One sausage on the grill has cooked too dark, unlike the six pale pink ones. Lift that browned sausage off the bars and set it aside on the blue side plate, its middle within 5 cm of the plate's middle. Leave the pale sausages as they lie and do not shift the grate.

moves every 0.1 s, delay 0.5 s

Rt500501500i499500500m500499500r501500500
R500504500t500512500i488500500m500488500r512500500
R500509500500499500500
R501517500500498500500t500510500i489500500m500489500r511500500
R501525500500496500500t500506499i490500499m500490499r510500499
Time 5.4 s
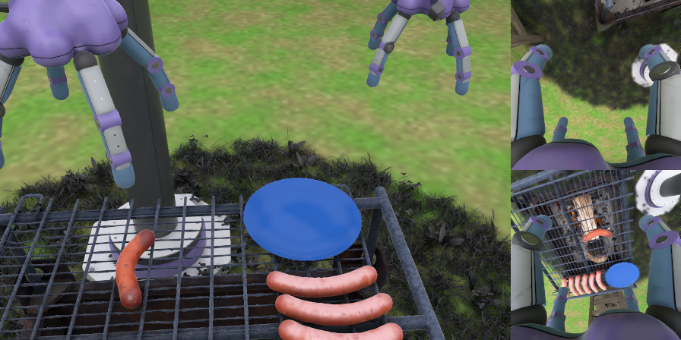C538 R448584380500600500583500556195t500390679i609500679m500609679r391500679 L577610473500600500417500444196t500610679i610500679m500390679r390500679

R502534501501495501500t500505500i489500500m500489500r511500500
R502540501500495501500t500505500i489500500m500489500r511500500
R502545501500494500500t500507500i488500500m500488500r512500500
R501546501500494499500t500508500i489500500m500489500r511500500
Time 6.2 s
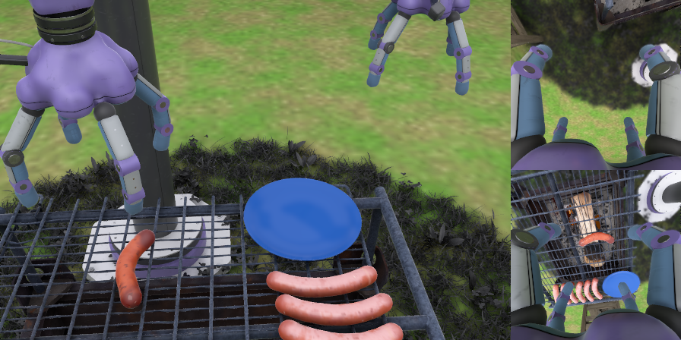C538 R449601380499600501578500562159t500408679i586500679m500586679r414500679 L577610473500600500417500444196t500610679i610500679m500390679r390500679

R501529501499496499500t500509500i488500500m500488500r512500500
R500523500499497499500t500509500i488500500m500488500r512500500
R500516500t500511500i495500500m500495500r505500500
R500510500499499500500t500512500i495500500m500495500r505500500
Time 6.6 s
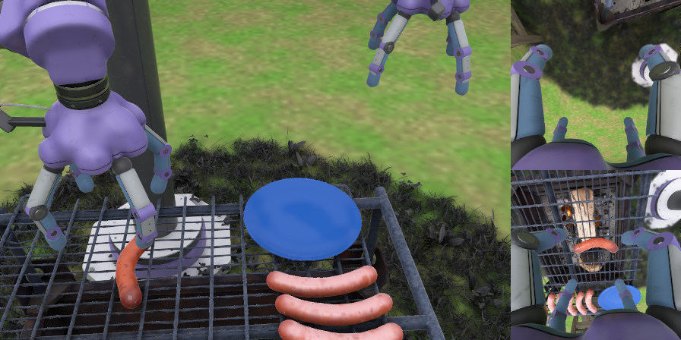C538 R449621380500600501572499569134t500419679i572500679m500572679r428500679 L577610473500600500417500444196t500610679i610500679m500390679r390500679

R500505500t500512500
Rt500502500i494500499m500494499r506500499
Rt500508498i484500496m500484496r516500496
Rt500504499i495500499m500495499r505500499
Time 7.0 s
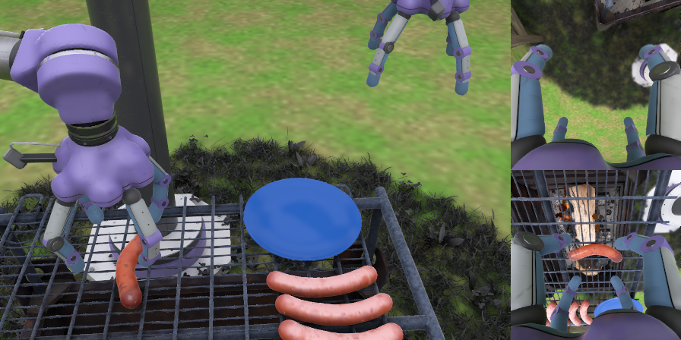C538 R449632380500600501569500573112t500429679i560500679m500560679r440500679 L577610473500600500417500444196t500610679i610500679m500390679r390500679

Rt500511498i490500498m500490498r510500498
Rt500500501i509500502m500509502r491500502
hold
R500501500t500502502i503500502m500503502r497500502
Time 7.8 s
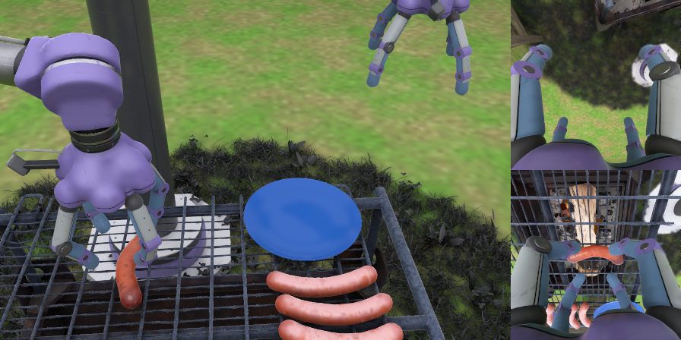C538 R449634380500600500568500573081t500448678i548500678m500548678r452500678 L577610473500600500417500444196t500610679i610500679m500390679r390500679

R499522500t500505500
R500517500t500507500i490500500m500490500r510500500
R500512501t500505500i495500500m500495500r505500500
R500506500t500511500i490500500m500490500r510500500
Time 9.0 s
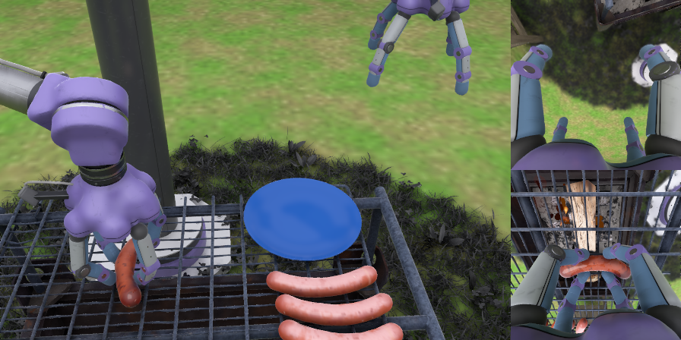C538 R449648381500600500568500573042t500469679i533499680m500531679r469500680 L577610473500600500417500444196t500610679i610500679m500390679r390500679

R501499500r504499499
R501495500
R501489501500500500500
R502483501
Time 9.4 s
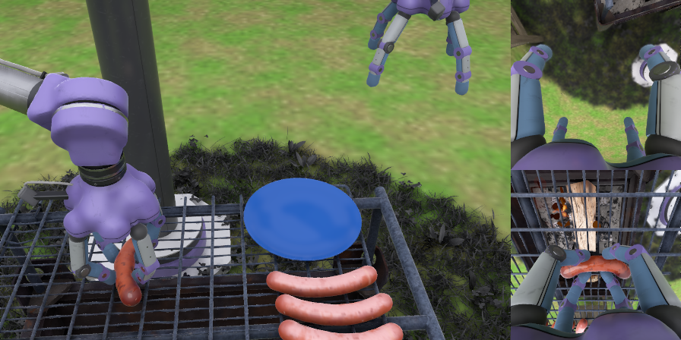C538 R449648381500600500568500573036t500471679i531499679m500527678r472501678 L577610473500600500417500444196t500610679i610500679m500390679r390500679

R504479501
R507477502
R508478503
R508482502
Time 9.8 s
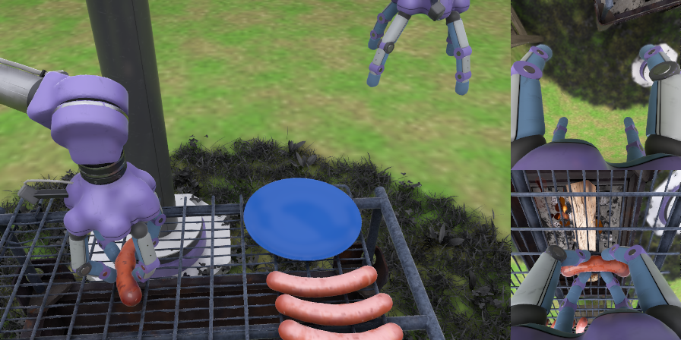C538 R449647381500600500568500573035t500472678i529499678m499527678r472501679 L577610473500600500417500444196t500610679i610500679m500390679r390500679

R506489501
hold
hold
hold
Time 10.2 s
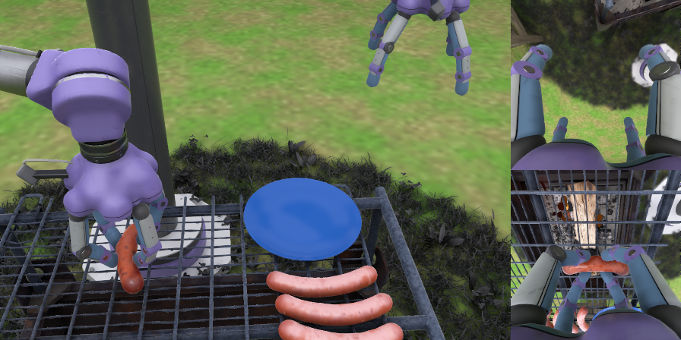C538 R451638382500600500568500573035t500472678i528499678m499527678r472501679 L577610473500600500417500444196t500610679i610500679m500390679r390500679

hold
hold
R507497503500500499500
R515495506499499499500
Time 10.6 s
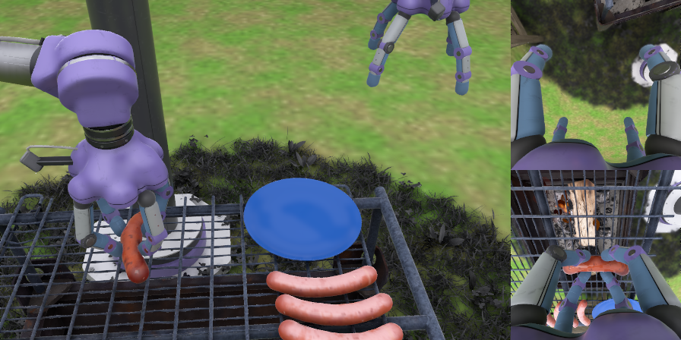C538 R453634382500600500568500573035t500472678i528499678m499527678r472501679 L577610473500600500417500444196t500610679i610500679m500390679r390500679

R524493509499499498500
R530492512499499498500
R539492515499498497500
R545492518498498497500
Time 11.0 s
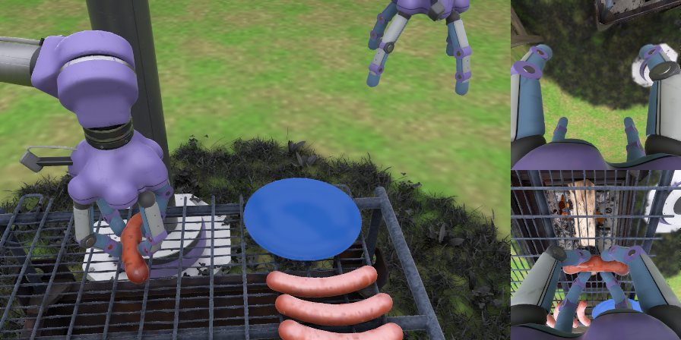C538 R453634382500600500568500573035t500472678i528499678m499527678r473501679 L577610473500600500417500444196t500610679i610500679m500390679r390500679

R548493519498499497500
R548494519499499497500
R548496518
R549497518500499498500
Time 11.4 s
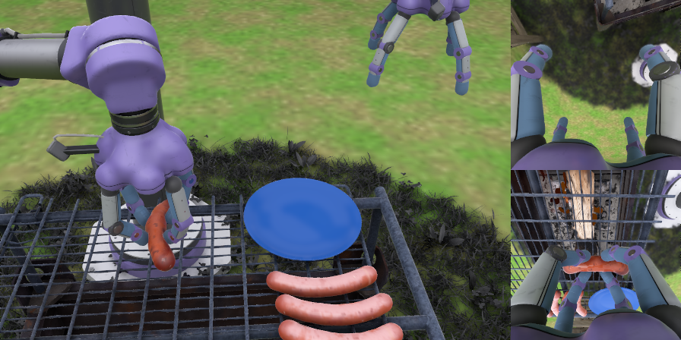C538 R464631386503600499567499575035t500472678i528499678m499527678r473501679 L577610473500600500417500444196t500610679i610500679m500390679r390500679

R549500519500500498500
R548503518
R546509517501501500500
R543516516
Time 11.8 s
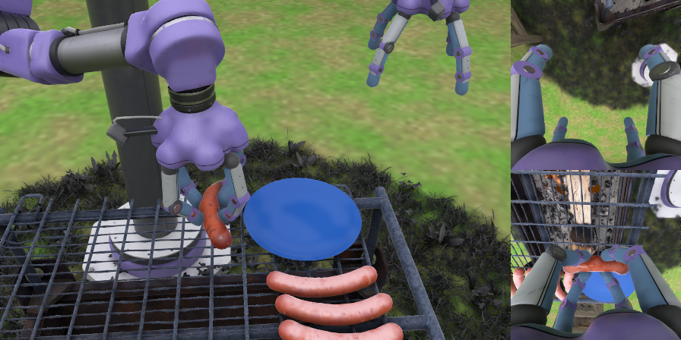C538 R484629394507600497565498576035t500473678i528499678m499527678r473501679 L577610473500600500417500444196t500610679i610500679m500390679r390500679

R531523512501501501500
R519527507501501502500
R508526503500501502500
R503521501500501502500
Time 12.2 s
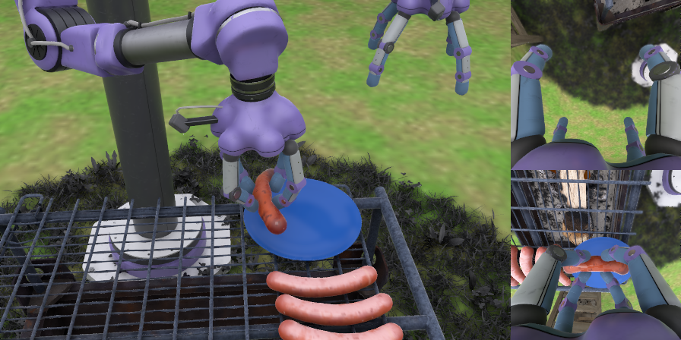C538 R505629401508600498565496576035t500473678i528499678m499527678r473501679 L577610473500600500417500444196t500610679i610500679m500390679r390500679

R500514500
R500508499
hold
hold
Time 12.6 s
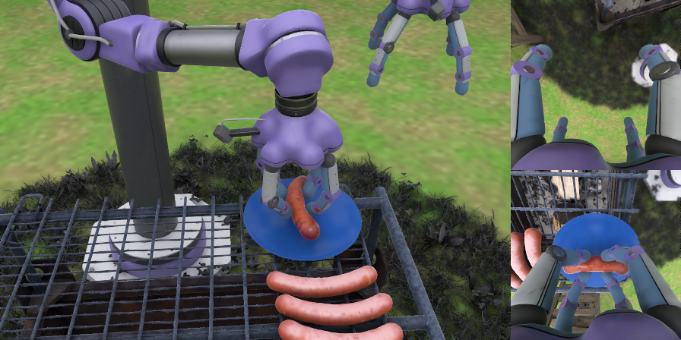C538 R517639406505600501566496575035t500473678i528499678m499527678r473501679 L577610473500600500417500444196t500610679i610500679m500390679r390500679

R500500500
hold
hold
Rt500501499i497501499m501498499r502499498
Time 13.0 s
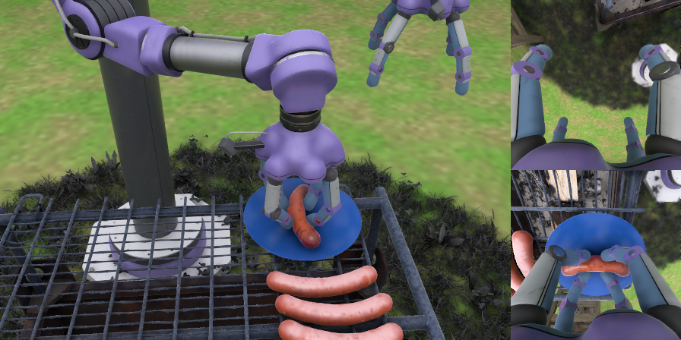C538 R517644406504600501566497575035t500473678i528499678m499527678r473501679 L577610473500600500417500444196t500610679i610500679m500390679r390500679

R500498500t500498500i501501500m501502500r498499499
R500497500t500484501i516500501m501516501r484499501
R500496500t500481501i519500501m501520501r481499501
R500493500t500483500i518500500m500519501r482500501
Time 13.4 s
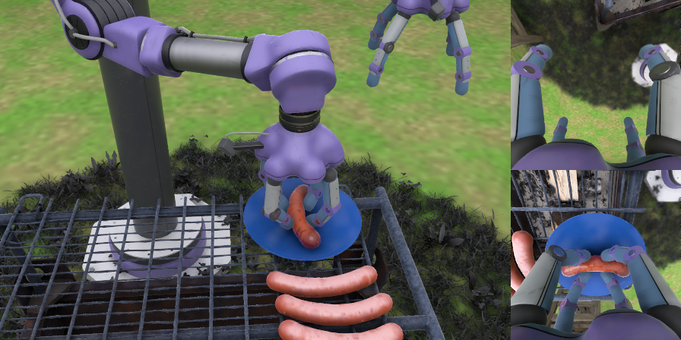C538 R517645406504600500566497575035t500473678i528499678m499527678r473501679 L577610473500600500417500444196t500610679i610500679m500390679r390500679

R500489500t500498500i504500500m500504500r496500500
R499482500501501501500t500492500i510500500m500510500r490500500
R498475501t500487500i514500500m500513500r486500500
R497468502501501500500i514500500
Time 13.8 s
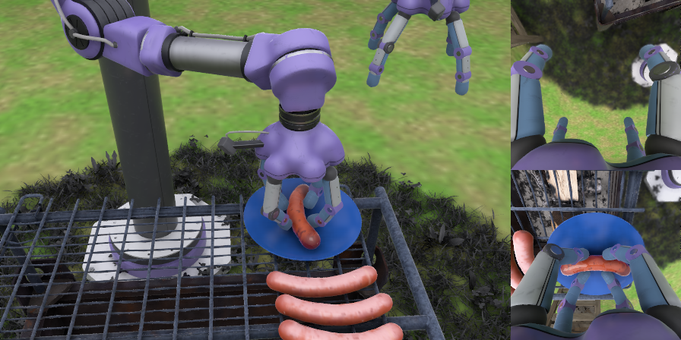C538 R517644406504600500566497575051t500464679i535500679m500534678r466500679 L577610473500600500417500444196t500610679i610500679m500390679r390500679

R495465504
R492466506
R491470506
R491476506500499501500
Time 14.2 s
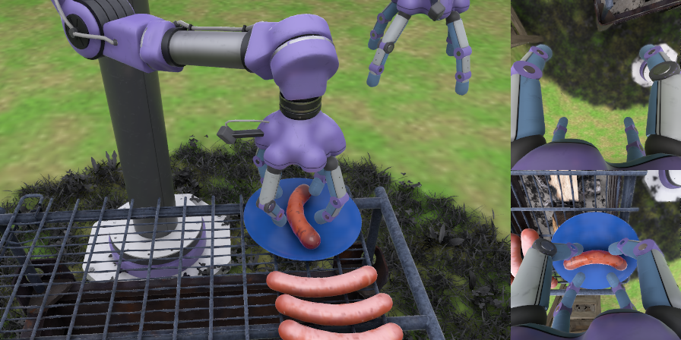C538 R517638406503600501567497574077t500451679i548500679m500548679r452500679 L577610473500600500417500444196t500610679i610500679m500390679r390500679

R492482506
R494488505
R496492503
R498496501500499500500
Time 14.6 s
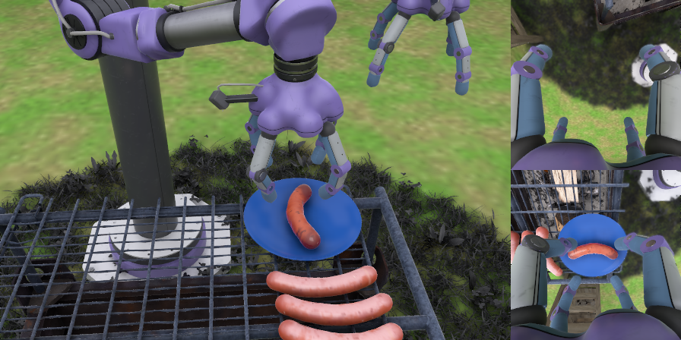C538 R514624408504600501568497574099t500440679i560500679m500559679r440500679 L577610473500600500417500444196t500610679i610500679m500390679r390500679

hold
hold
hold
hold
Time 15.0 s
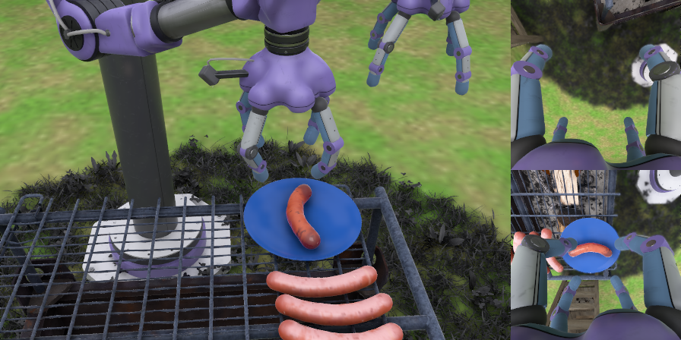C538 R511616410504600500567497574100t500440679i560500679m500559679r440500679 L577610473500600500417500444196t500610679i610500679m500390679r390500679

hold
hold
hold
hold
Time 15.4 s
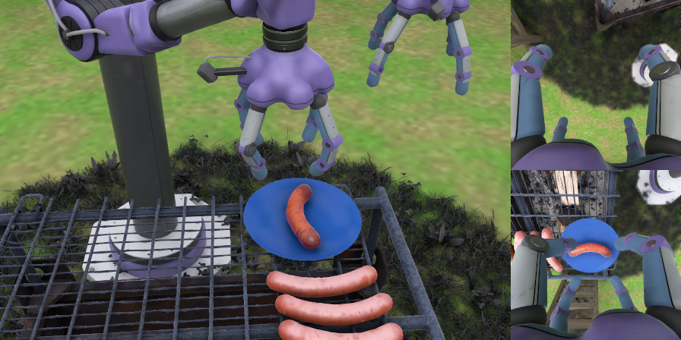C538 R511616410504600500566497575100t500440679i560500679m500559679r440500679 L577610473500600500417500444196t500610679i610500679m500390679r390500679

hold
hold
hold
hold
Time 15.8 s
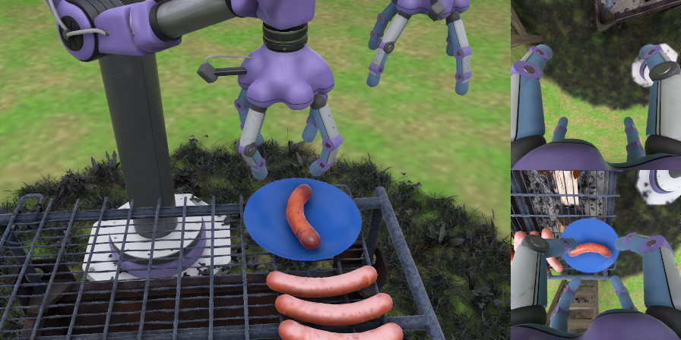C538 R511616410504600500566497575100t500440679i560500679m500559679r440500679 L577610473500600500417500444196t500610679i610500679m500390679r390500679

hold
hold
hold
hold
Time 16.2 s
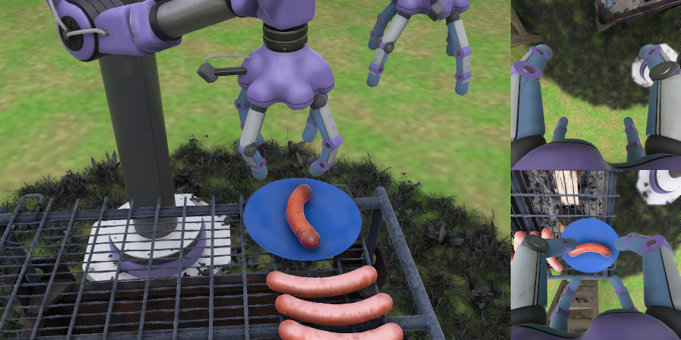C538 R511616410504600500566497575100t500440679i560500679m500559679r440500679 L577610473500600500417500444196t500610679i610500679m500390679r390500679

hold
hold
hold
hold
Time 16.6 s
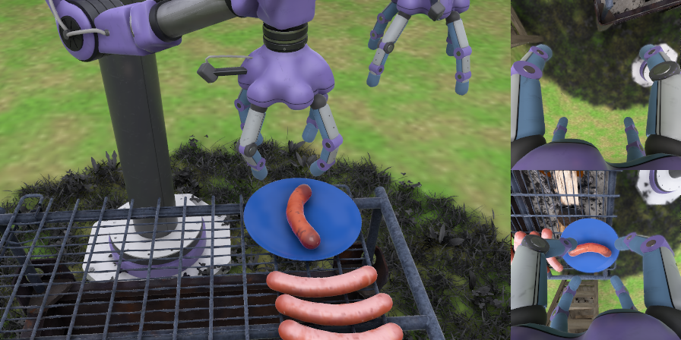C538 R511616410504600500566497575100t500440679i560500679m500559679r440500679 L577610473500600500417500444196t500610679i610500679m500390679r390500679

done
